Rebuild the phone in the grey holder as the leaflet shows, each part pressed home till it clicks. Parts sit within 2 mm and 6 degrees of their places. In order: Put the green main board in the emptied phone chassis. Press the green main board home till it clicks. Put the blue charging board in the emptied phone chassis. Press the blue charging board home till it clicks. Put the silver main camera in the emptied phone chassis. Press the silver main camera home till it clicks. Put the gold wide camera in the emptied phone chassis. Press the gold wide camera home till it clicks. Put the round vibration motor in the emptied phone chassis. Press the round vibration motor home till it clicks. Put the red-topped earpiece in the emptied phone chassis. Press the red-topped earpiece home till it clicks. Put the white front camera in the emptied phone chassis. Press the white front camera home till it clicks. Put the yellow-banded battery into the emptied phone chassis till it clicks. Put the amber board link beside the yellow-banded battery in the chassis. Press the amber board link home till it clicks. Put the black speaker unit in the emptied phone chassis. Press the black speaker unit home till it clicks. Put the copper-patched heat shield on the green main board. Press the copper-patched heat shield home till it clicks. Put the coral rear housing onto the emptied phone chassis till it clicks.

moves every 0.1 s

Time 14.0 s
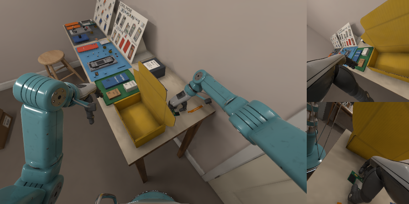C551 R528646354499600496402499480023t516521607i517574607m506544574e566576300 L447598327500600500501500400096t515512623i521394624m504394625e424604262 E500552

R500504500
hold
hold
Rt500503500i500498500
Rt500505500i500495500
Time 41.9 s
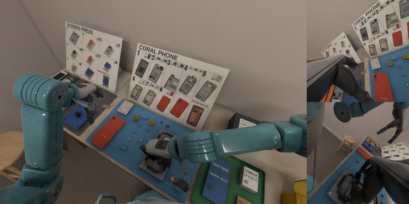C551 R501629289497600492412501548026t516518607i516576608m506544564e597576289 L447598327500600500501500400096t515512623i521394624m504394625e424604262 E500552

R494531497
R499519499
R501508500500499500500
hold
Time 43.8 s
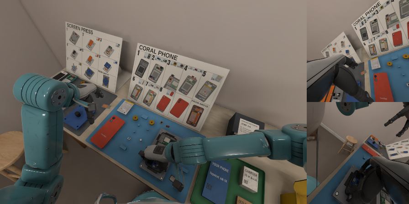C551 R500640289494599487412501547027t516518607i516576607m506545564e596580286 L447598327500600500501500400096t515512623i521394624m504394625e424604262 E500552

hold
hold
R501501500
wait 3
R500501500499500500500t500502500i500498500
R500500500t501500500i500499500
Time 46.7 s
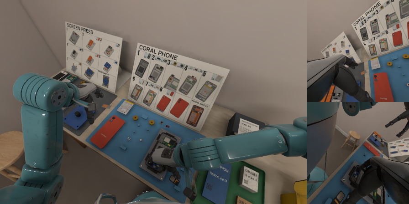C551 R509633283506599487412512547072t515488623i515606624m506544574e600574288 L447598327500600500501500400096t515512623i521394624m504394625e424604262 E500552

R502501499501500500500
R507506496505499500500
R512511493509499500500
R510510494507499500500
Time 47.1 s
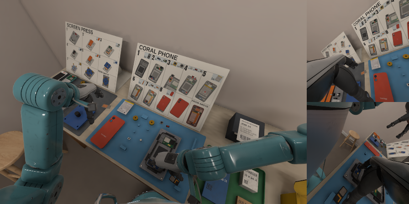C551 R512636282506600495412508547072t515488623i515606624m506544574e602576285 L447598327500600500501500400096t515512623i521394624m504394625e424604262 E500552

R504506497
R499502500
R497501500
hold
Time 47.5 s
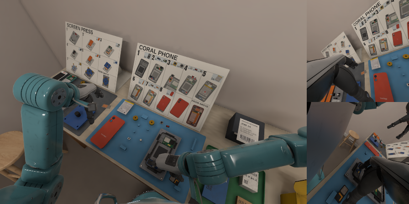C551 R512636282506600496412507547072t515488623i515606624m506544574e603577283 L447598327500600500501500400096t515512623i521394624m504394625e424604262 E500552

hold
Ri501499500
hold
hold
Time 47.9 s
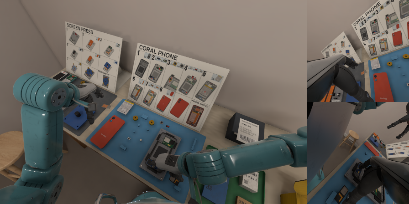C551 R512636282506600496412507547072t515488623i515606623m506544574e603577283 L447598327500600500501500400096t515512623i521394624m504394625e424604262 E500552

hold
Ri501499501
hold
R500499500
R500497500500500500500
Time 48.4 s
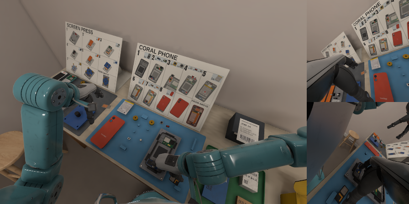C551 R512636282506600496412507547072t515488623i515606624m506544574e603577283 L447598327500600500501500400096t515512623i521394624m504394625e424604262 E500552

hold
hold
Ri499501500
hold
Rt500503501i499499500
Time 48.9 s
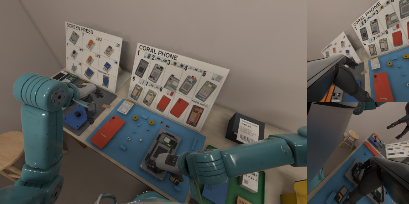C551 R512636282506600496412507547071t515488623i515604624m506544574e603577283 L447598327500600500501500400096t515512623i521394624m504394625e424604262 E500552

Rt500509501i500494501
Rt500514501i500490501
Rt500513501i500490500
hold
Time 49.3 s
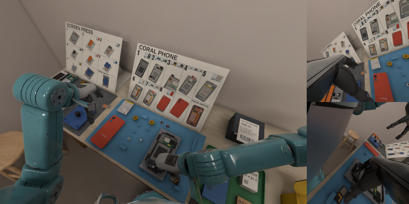C551 R512635282506600496412507547050t515502627i515592626m506544574e603577284 L447598327500600500501500400096t515512623i521394624m504394625e424604262 E500552

Ri500491492
Rt500500497i500496495
Rt500503494i500496492
Rt500503494
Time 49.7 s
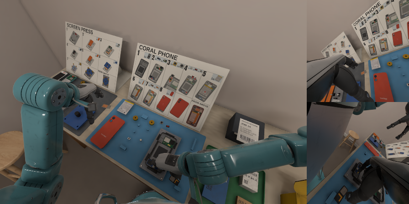C551 R512636282506600496412507547043t515506622i515585618m506544574e603577283 L447598327500600500501500400096t515512623i521394624m504394625e424604262 E500552

Rt500504493
Rt500502497i500499499
R498501501498501500500t500504501i500495500m500500499
R495503503495502500500t499500498i500500499m500500501
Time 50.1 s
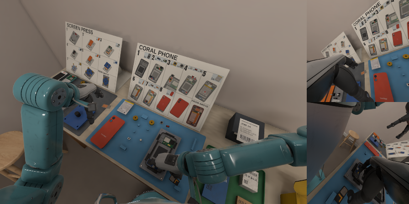C551 R511636282506600494412508547038t515510619i515582617m506544573e602577284 L447598327500600500501500400096t515512623i521394624m504394625e424604262 E500552

R493503505493502500500t500500497i500501500
R492502506493502500500t500499497m500500501
R491501505493503500500
R492501504493503500500
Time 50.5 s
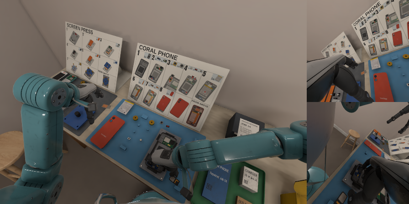C551 R508637283506598483414514549039t515509615i515584616m506544575e599576287 L447598327500600500501500400096t515512623i521394624m504394625e424604262 E500552

R494500504494502501500
R495500503496501501500
R497500502498501500500
hold
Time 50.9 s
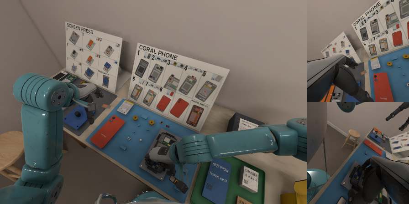C551 R506637284505597478415516550039t515509615i515584616m506544575e597576288 L447598327500600500501500400096t515512623i521394624m504394625e424604262 E500552

hold
hold
R500502499
R499505499500500501500
R499507499
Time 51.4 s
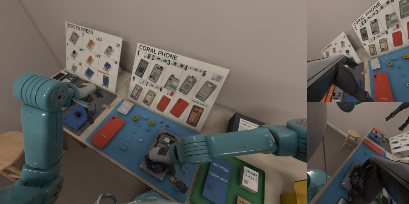C551 R506637284504598479415515550039t515509615i515582616m506544575e597577288 L447598327500600500501500400096t515512623i521394624m504394625e424604262 E500552

R501510498
R501511497i500503501
R502511497i500504502
R503510496498500498500i500505503
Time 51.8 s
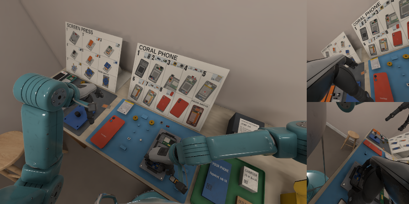C551 R505638285502598480415512551038t515509615i515581614m506544575e598578287 L447598327500600500501500400096t515512623i521394624m504394625e424604262 E500552

R503509496i500506503
Ri500507503
Ri500508504
hold
Ri500509504 E497500
Ri500510504 E479500
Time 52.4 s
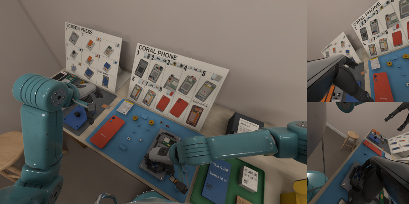C551 R505638285502598480414512550038t515509615i515581615m506544575e597578288 L446598326500600500502500400096t515512623i521394624m504394625e424604261 E499552

Ri500511504 E452500
E426500
Ri501512503 E418500
Ri501513503 E432500
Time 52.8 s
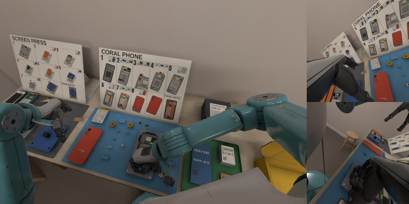C551 R491638284507598481404512523038t515509615i515581616m506544575e578577313 L422598307500600500531500405096t515512623i521394624m504394625e420604238 E483552

hold
Ri501514503
hold
Ri500515502
hold
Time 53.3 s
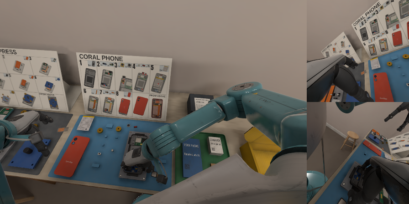C551 R486638283509598482402512514038t515509615i515582616m506544575e570577320 L415598299500600500540500408096t515512623i521394624m504394625e420604230 E477552

Ri500516502
Ri500516502
R502505499i500517502
R501492501500500496500
R503479507501500497500i500516501
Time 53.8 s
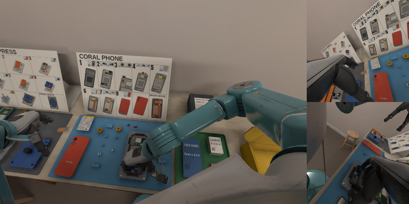C551 R487635283511598482402514514046t515509615i515596619m506544575e571577321 L415598299500600500540500408096t515512623i521394624m504394625e420604230 E477552

R509470516503500500500i500502499
R518470526504500501500i500490499
R525473534505501502500i500487499
R529475539505501502500i500490499
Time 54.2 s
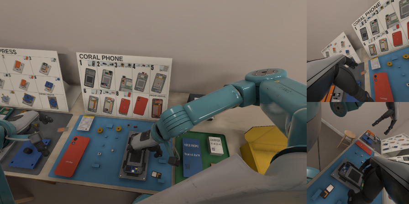C551 R495623295508599489402510516041t515509616i515588617m506544575e580567324 L415598299500600500540500408096t515512623i521394624m504394625e420604230 E477552

R531477541506501502500e543464495
R530480541506501502500e541465491
R529481539506501502500
R525484534505501502500
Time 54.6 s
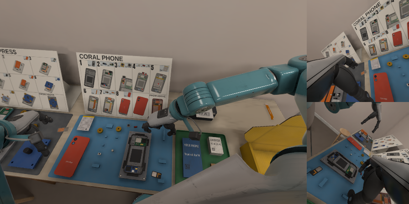C551 R507614312505600497402505518040t515509615i515585617m506544575e597553320 L415598299500600500540500408096t515512623i521394624m504394625e420604230 E477552

R519488526
R512492517502500501500
hold
R501500502500500500500
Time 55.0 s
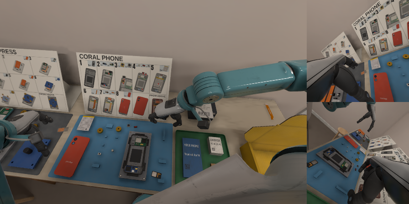C551 R511612318503600499402503518040t515509615i515585617m506544575e604548316 L415598299500600500540500408096t515512623i521394624m504394625e420604230 E477552

hold
hold
hold
B498501493
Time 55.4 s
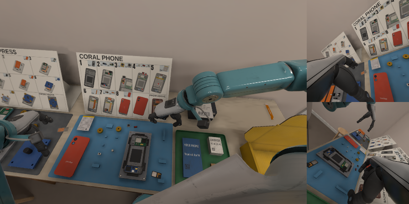C551 R511612318504600499402504518040t515509615i515585617m506544575e604548316 L415598299500600500540500408096t515512623i521394624m504394625e420604230 E477552

B495503481
B492505466
B489507453
B487510442
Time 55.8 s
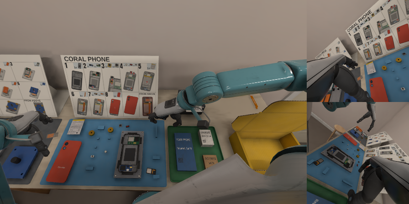C551 R511612318504600499402504518040t515509615i515585617m506544575e602548319 L415598299500600500540500408096t515512623i521394624m504394625e420604229 E477552

B485512434
B484512429
B483512427
R501500500 B484512429
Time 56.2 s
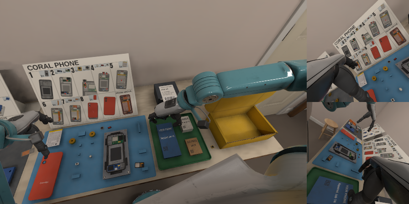C551 R511612318503600499402504518040t515509615i515585617m506544575e601548320 L415598299500600500540500408096t515512623i521394624m504394625e420604229 E477552

B485511434
B487510442
B489508452
B492506464
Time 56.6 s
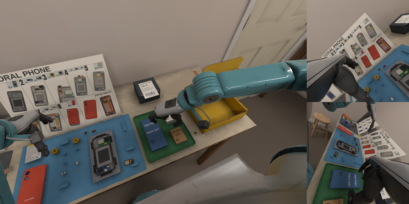C551 R511612318503600499402503518040t515509615i515585617m506544575e603548318 L415598299500600500540500408096t515512623i521394624m504394625e420604230 E477552

B495504479
B498501492
hold
hold
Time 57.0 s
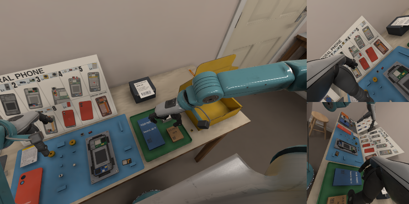C551 R511612318504600499402504518040t515509615i515585617m506544575e604548316 L415598299500600500540500408096t515512623i521394624m504394625e420604230 E477552

hold
hold
hold
Li499500500m500510500
Li497500500m500534493
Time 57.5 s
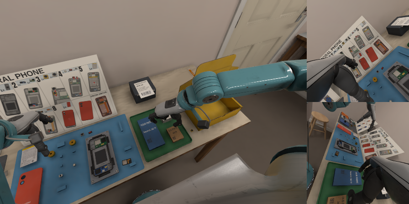C551 R511612318504600499402504518040t515509615i515585617m506544575e604548316 L415598299500600500540500408096t515512623i521394624m504396625e420604230 E477552

Li495500500m501555471
Li495500500m502550457
Lm502528461
hold
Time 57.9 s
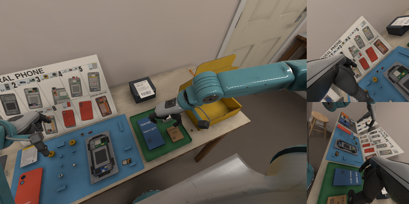C551 R511612318504600499402504518040t515509615i515585617m506544575e604548316 L415598299500600500540500408072t515512623i516395624m506455586e420604230 E477552

Lm500502492
Lm500501494
hold
L500501501t500497501i500509502
